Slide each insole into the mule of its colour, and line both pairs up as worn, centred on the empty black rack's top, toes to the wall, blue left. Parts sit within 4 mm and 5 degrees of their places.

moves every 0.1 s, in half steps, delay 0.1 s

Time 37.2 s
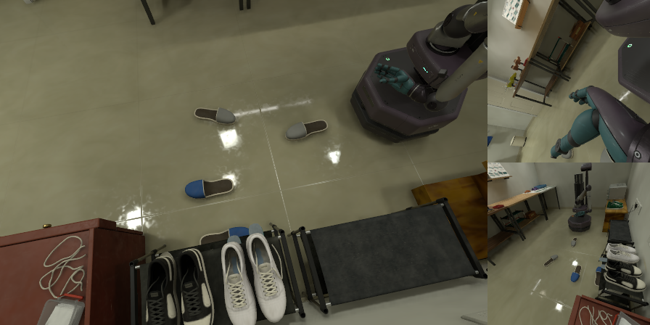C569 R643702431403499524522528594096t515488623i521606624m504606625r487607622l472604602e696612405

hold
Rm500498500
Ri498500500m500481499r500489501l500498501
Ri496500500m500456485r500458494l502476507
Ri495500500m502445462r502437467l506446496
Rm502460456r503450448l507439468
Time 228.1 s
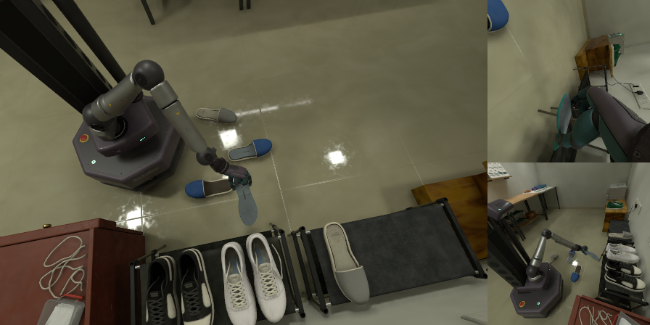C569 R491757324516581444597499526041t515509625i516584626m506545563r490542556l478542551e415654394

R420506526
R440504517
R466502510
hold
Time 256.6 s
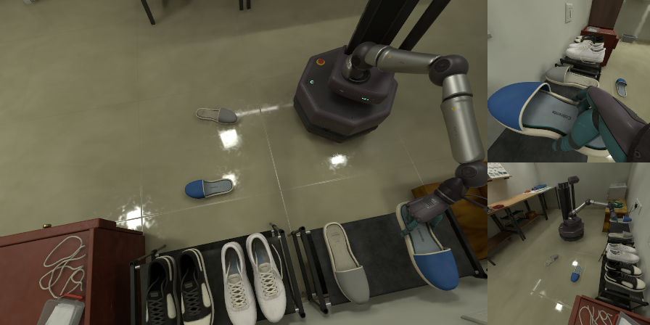C569 R641706269512585449402502479060t515496624i514597626m506545563r490543555l478542550e666656392

hold
R497496504t500519502
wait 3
R503534492496500501500
R507570485
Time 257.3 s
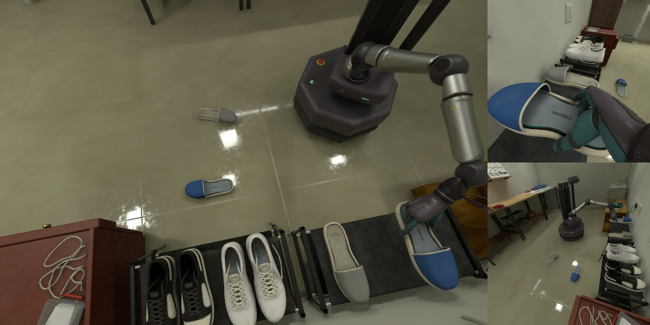C569 R641706269512585449402502479060t514496625i514597626m506545563r490543556l478542550e666656392

R507598483496500501500
R504596489
R503582496
R502566500
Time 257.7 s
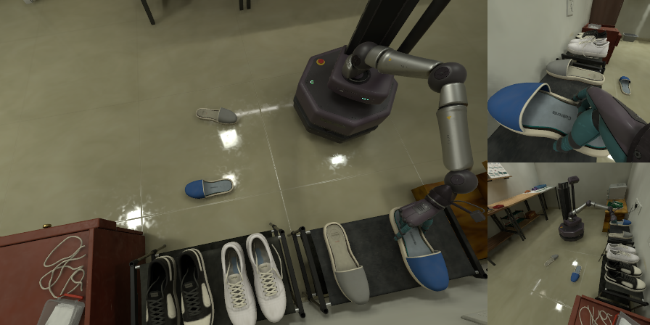C569 R642720267512584447402500479060t514496625i514597626m506545563r490543556l478542550e668662389

R500548502
R500534502t502514502i501488502
Rt500505501i500496501
R500506502t500499500i500501500
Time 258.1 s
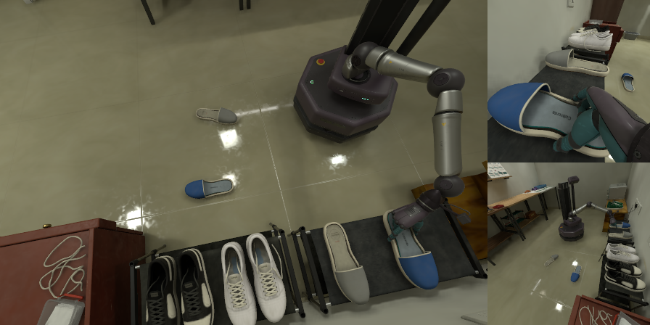C569 R642730267512584447402500479060t514496625i514597626m506545563r490543556l478542550e670667388

Rt500497500i500503499
Rt500497500
Ri500501500
R500496500
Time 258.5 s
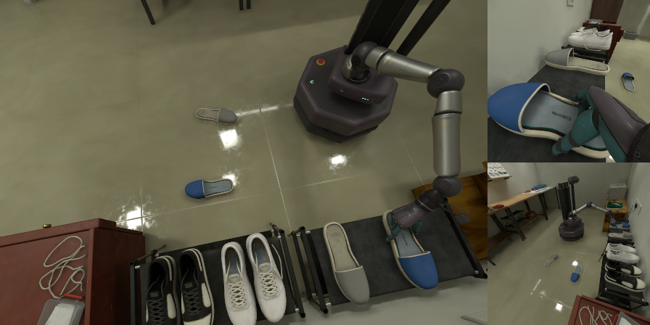C569 R642731267512584447402500479066t514491624i515599626m506545563r490543555l478542550e671667388

R500480500
R498456502t500502500i500502499
R496424511i500501500
R493400525t500499500i500502500m500499505r500499502l500499501
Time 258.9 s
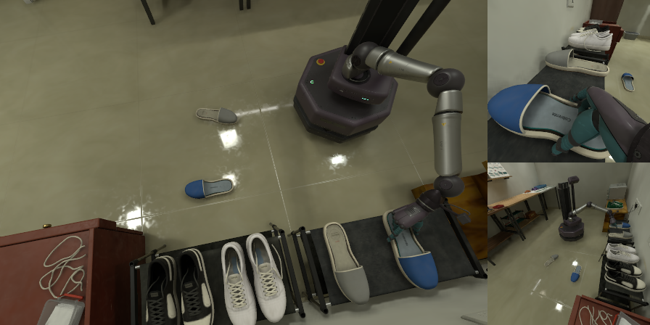C569 R642729266512584447402500479065t514492624i515599626m506545563r490543556l478542550e670666388

R493386537i500504499m500499506r500498506l501498505
R492388543t501498500m500500506r500498504l500498504
R494420533m500500506r500498507l501499506
Rm500499505r500499505l500499504
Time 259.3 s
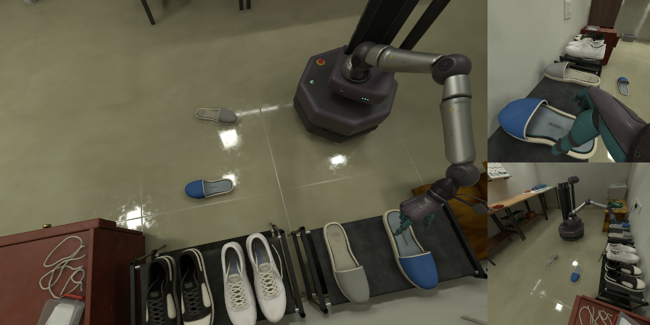C569 R641711272512584447402500479067t514491624i515602625m506544568r490541560l478540554e669655395

Ri500501500m500499504r500499505l501499504
R500496502r500500502l500500502
hold
hold
hold
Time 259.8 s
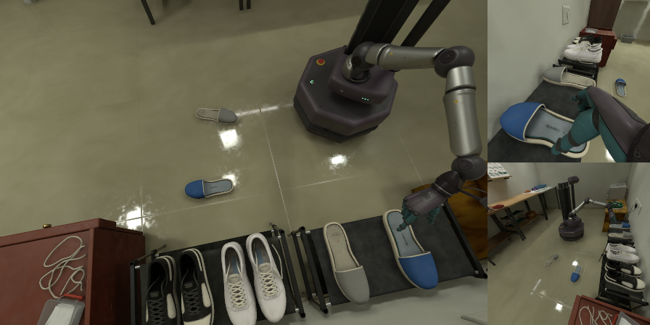C569 R641706274512584447402500479067t515490624i515602625m506543574r490540566l478539559e669652397

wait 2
R497482481490492500500t500499499i500502499
R495466462478482500500
R493450448469476500500t500499500
R494444444463472501500t500499500
R496438446461472501500
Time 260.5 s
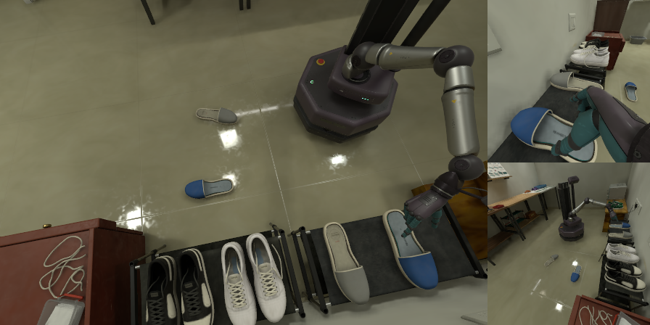C569 R640702268516578440404498471067t515489623i515600625m506543574r490540566l478539559e667651397

R493434450461472503500
R492428456460472505500
R493426462460472507500
R491422470458474506500
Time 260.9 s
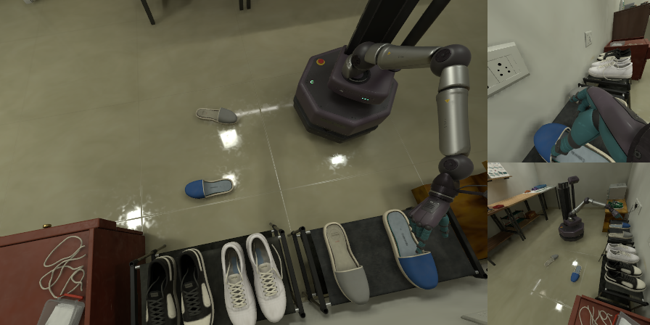C569 R640690259526564428410488457067t515489623i515600626m506543574r490540566l478539559e663649396

R492420476458476506500
R489418482457478504500
R488416488457480502500
R480412496455482500500
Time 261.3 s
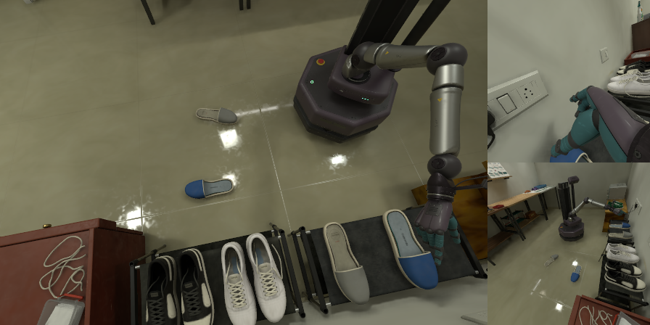C569 R639676253535546419418473449067t515489623i515600626m506543574r490540566l478539559e659648396

R477410502454486497500
R470408511452490497500e499508492
R464410518452492497500e504512491
R459410525452494497500
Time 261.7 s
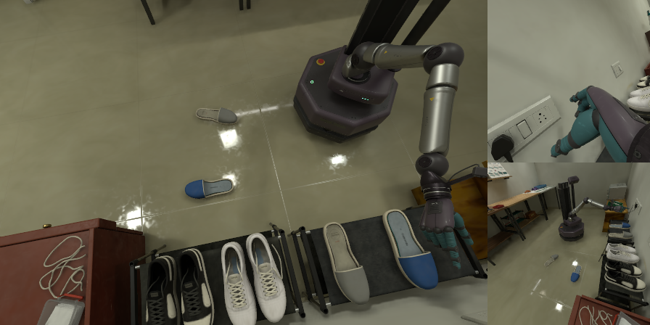C569 R636660252543523413423460451067t515489623i515600626m506543574r490540566l478539559e656647395

R453410532452496497500
R446412539452500497500
R437418543454504497500
R413442539465514493500e488508490
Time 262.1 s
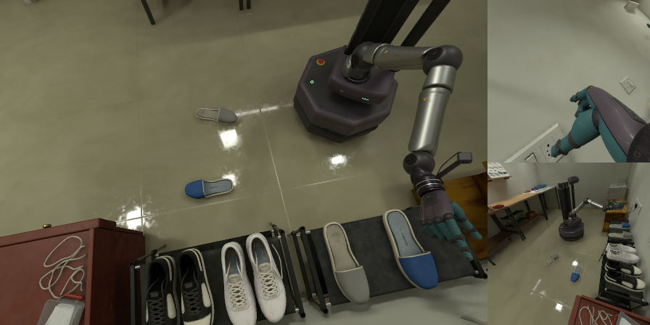C569 R628644257546498411423448462067t515489623i515600626m506543574r490540566l478539559e655648394

R393470531477522490500e486508487
R377492526491526484500e482506488
R369504527495528483500e477504490
R368510530497528483500e477504492
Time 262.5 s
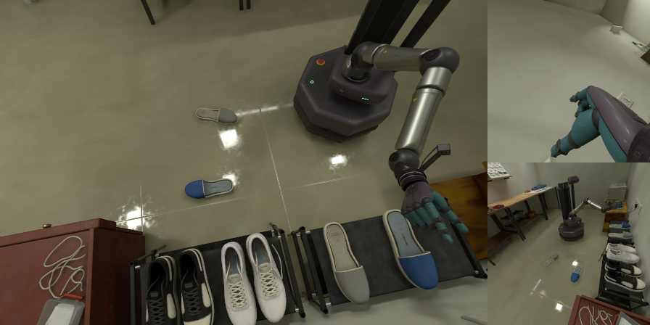C569 R611636263536481409418447479067t515489623i515600626m506543574r490540566l478539559e653649392

R370514533497528483500e477506490
R371518535499528482500e477506490
R373520537499530482500
R374526542501530482500
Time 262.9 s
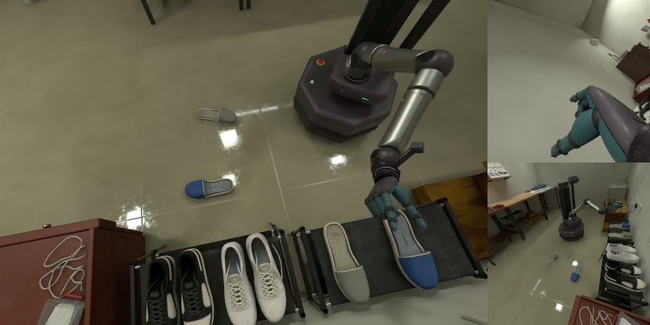C569 R588639268518477404411456493067t515489623i515600626m506543574r490540566l478539559e648649391

R378530544501530482500
R379534547501530482500
R381538547501528482500e478512488
R383544549503528482500e478516486
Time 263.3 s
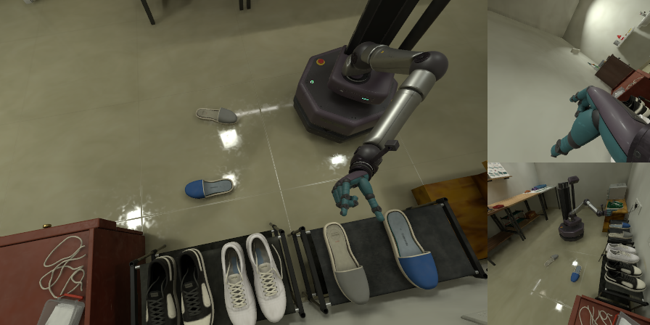C569 R566644275499477403407466510067t515489623i515600626m506543574r490540566l478539559e644650390

R387548552503528482500e478516486
R390552555505528483500e476514487
R398552554503528482500
R430538540503520486500
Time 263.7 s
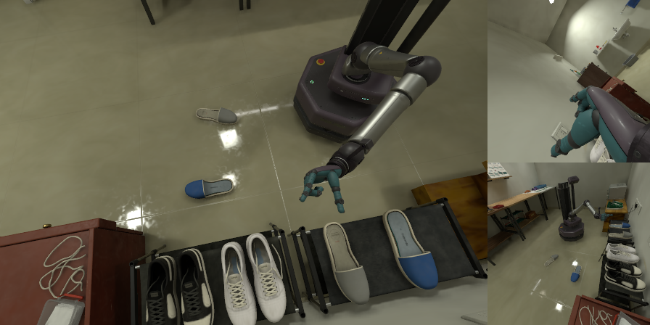C569 R545652283480480404406475524067t515489623i515600626m506543574r490540566l478539559e640652387

R463520522
hold
hold
hold
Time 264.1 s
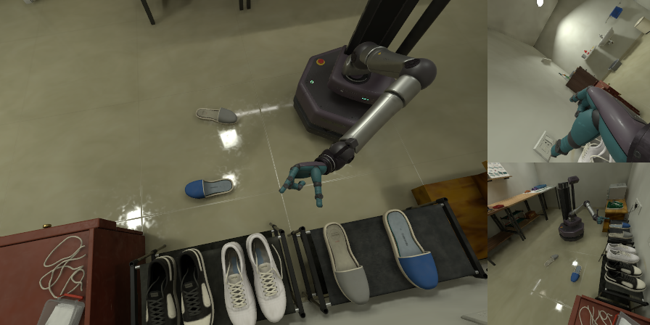C569 R536657288471483406407480532067t515489623i515600626m506543574r490540566l478539559e638653386

R495502503
R468520520503508494500
R435542541505518487500
R412562557505524483500
R409570564506526481500e470516488
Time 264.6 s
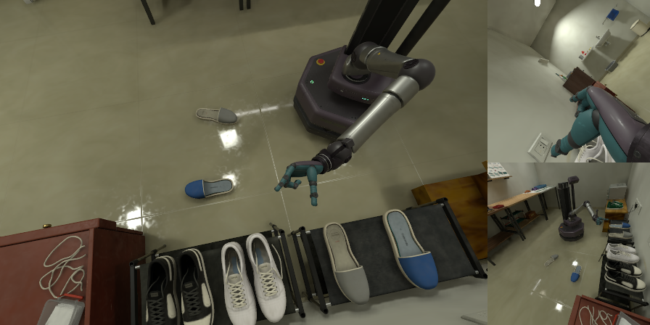C569 R531661291467485407408482536067t515489623i515600626m506543574r490540566l478539559e636654386

R411576565508526479500e470516488
R414578567508526479500
R418580568508526479500
R424584571508524479500
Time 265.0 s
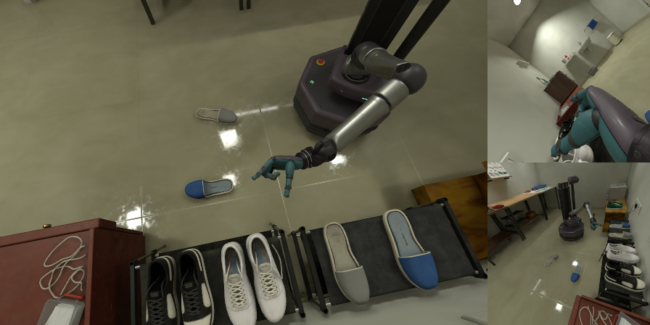C569 R515674302451493413413491549067t515489623i515600626m506543574r490540566l478539559e631656384

R428586572508524477500
R432590573508524477500
R436590571508524477500
R441592575508524477500
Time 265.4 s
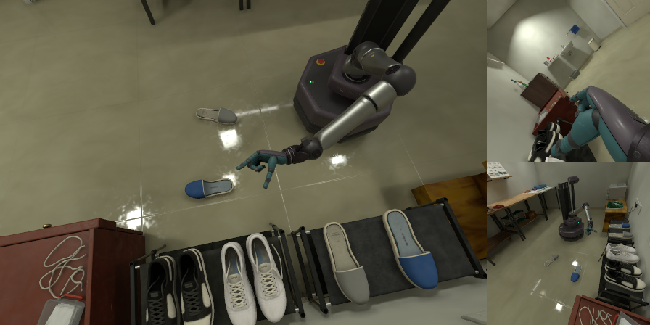C569 R502689314439504421421499561067t515489623i515600626m506543574r490540566l478539559e623657384

R445594575508522477500e453514501
R449596576508522477500
R455598577508522477500
R459598580509522475500
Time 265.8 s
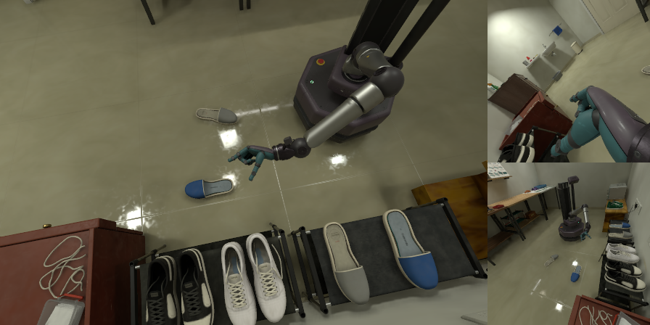C569 R492706327430517430430506571067t515489623i515600626m506543574r490540566l478539559e615659384

R463602581507522475500
R467602579507522475500
R473602580507520475500
R477602581507520473500e449516513
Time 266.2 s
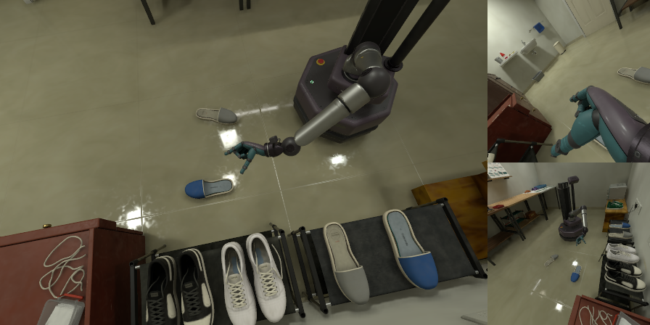C569 R485724341425530441441512580067t515489623i515600626m506543574r490540566l478539559e606661386

R483604582507520473500
R487606581507520473500
R494606578505518472500
R498608577504518470500
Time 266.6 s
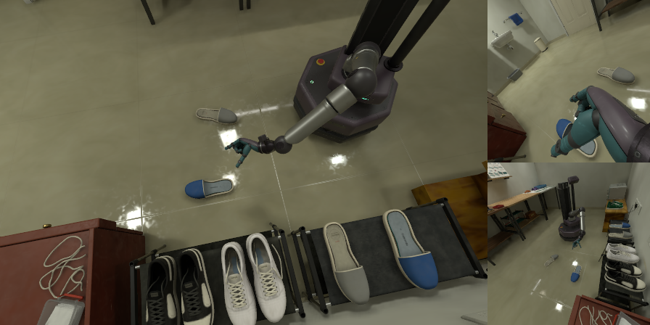C569 R481743356425544451454517587067t515489623i515600626m506543574r490540566l478539559e597665388

R504608578504518470500
R506606578504518470500
R511604581503520472500e449528523
R515600584505520472500e451530521
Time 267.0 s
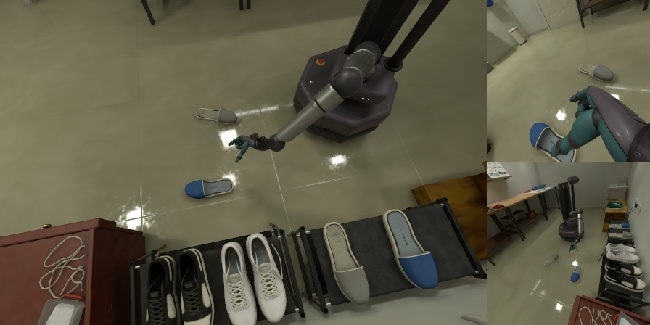C569 R482762369429558460467522592067t515489623i515600626m506543574r490540566l478539559e587668392

R518594589509520473500
R519590593513518476500
R520584599519516477500
R521580604524514478500
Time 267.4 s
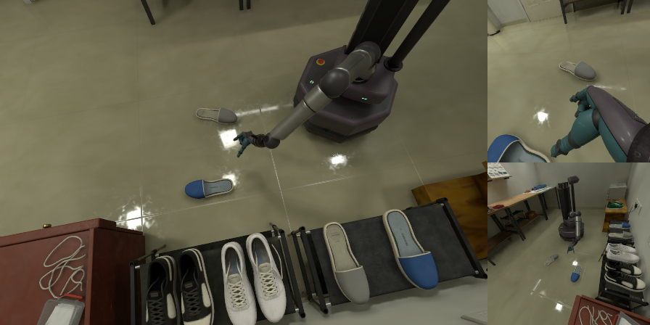C569 R484780385435570471481522596067t515489623i515600626m506543574r490540566l478539559e578673396

R523574606529512477500
R525572604528510479500e466544516
R528564593524508480500e473540513
R527552576520508481500e480534510
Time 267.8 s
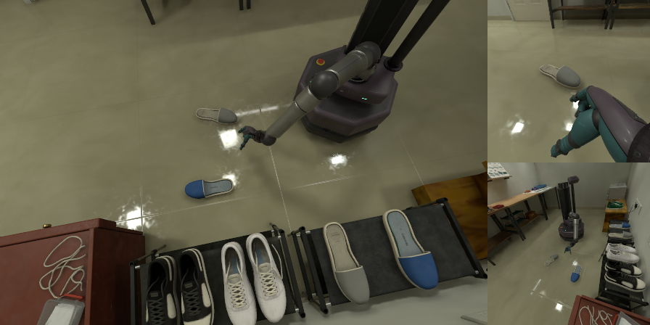C569 R489794403443581488491509599067t515489623i515600626m506543574r490540566l478539559e571680400

R517530550e484520511
R510514524e491510506
Re495504503
hold
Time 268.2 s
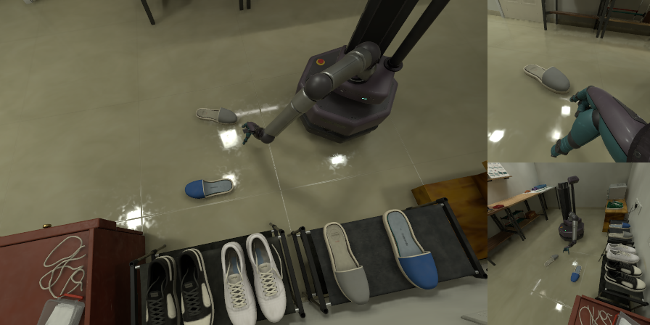C569 R492801414450586497495501600067t515489623i515600626m506543574r490540566l478539559e568684401

hold
hold
B503499501
B511497502
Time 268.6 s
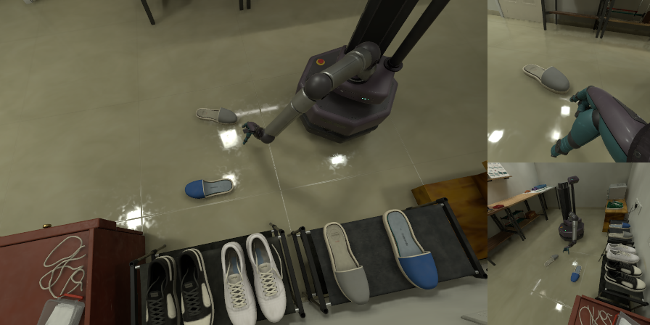C569 R493801414450587497495500600067t515489623i515600626m506543574r490540566l478539559e568684401

B523494505
B536492508
B547490510
B555488512
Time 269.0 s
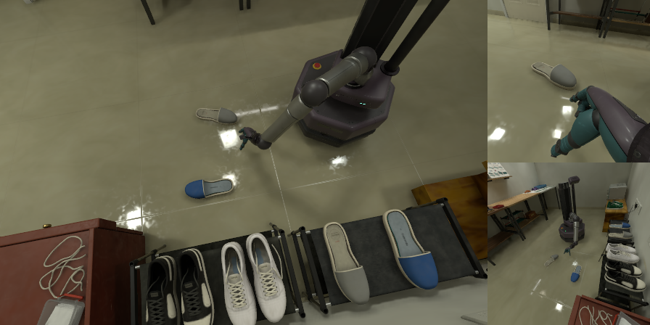C569 R487801403450586496493501600067t515489623i515600626m506543574r490540566l478539559e564684394

B560487513
B563487514
B565486514
B563486514
